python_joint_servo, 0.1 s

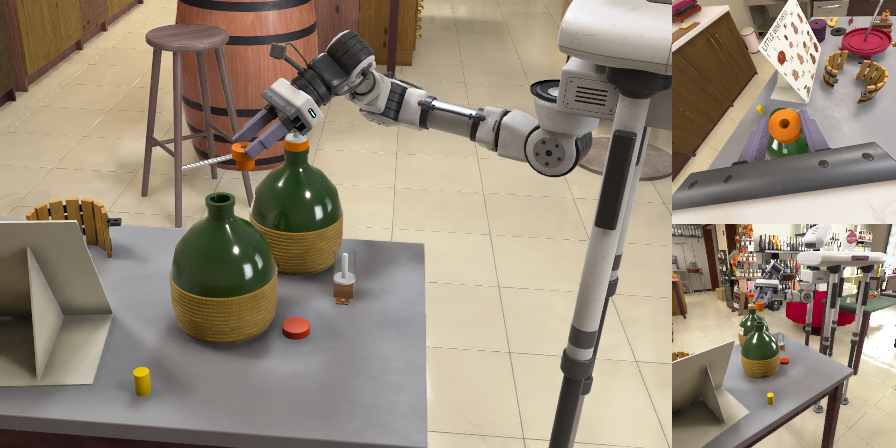R joints 6 90 -59 109 -121 81 44, 659 446 313, 50 67 -56, 80 -60 1, 42. Torso joints 534. Base. Camera 20 1502 819, 37 -81 -47, -91 -42 2
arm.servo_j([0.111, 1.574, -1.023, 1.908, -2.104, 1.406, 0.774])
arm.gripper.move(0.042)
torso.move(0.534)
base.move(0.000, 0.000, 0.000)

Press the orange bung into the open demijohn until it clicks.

arm.servo_j([0.087, 1.587, -1.065, 1.987, -2.172, 1.489, 0.944])
arm.gripper.move(0.032)
